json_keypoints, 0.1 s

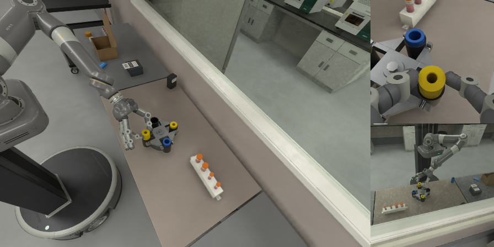R 443 -303 130, 16 -78 -60, -98 -20 0, 32, tips 0 -29 175, 30 98 175, 0 26 178, -30 98 175. Camera 226 -703 788, 48 38 -79, 72 -69 11
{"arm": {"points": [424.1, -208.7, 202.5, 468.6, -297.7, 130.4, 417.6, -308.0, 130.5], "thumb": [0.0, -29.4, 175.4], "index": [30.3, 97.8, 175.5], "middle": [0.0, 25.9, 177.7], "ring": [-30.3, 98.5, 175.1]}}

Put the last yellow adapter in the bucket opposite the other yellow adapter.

{"arm": {"points": [423.4, -208.1, 187.6, 460.8, -298.3, 115.4, 424.0, -305.9, 115.4], "thumb": [0.0, -19.8, 172.5], "index": [30.3, 97.4, 175.6], "middle": [0.0, 12.2, 173.4], "ring": [-30.3, 98.3, 175.2]}}
